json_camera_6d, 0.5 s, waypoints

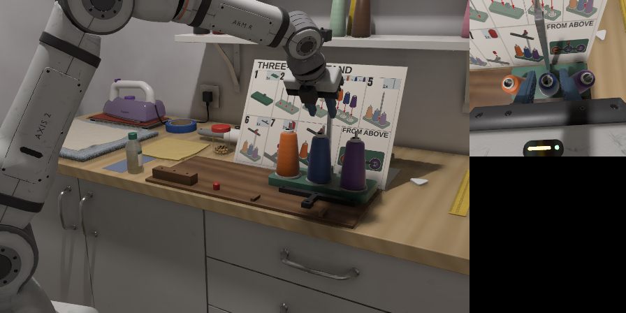R 195 -101 1029, 34 55 76, 86 14 -49, 36. Camera 421, -1 -95 -31
{"arm": {"position": [0.195, -0.101, 1.029], "rotation": [0.378, -0.823, 0.424, 0.860, 0.143, -0.490], "gripper": 0.036}}

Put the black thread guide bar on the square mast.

{"arm": {"position": [0.176, -0.007, 0.995], "rotation": [0.515, -0.363, 0.777, 0.855, 0.153, -0.496], "gripper": 0.036}}
